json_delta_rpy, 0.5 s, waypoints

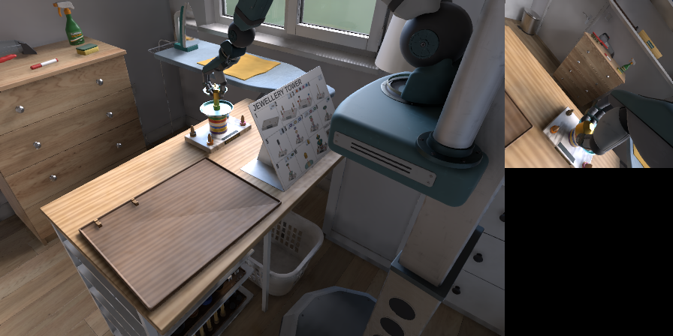R 658 36 1069, 1 -10 -100, 99 17 -1, 19, tips 15 30 124, 23 64 125, 6 64 125. Base. Camera -139 668 1534, 56 -56 -61, -71 -71 0

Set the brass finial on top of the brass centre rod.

{"arm": {"position": {"x": 95.1, "y": -70.4, "z": 11.9}, "rotation": {"roll": -0.1, "pitch": -0.7, "yaw": -6.1}, "grip": 0.04, "thumb": {"thumb_x": -0.1, "thumb_y": 12.9, "thumb_z": -3.9}, "index": {"index_x": -0.8, "index_y": -4.7, "index_z": -1.3}, "middle": {"middle_x": -0.4, "middle_y": -7.2, "middle_z": -2.9}}}
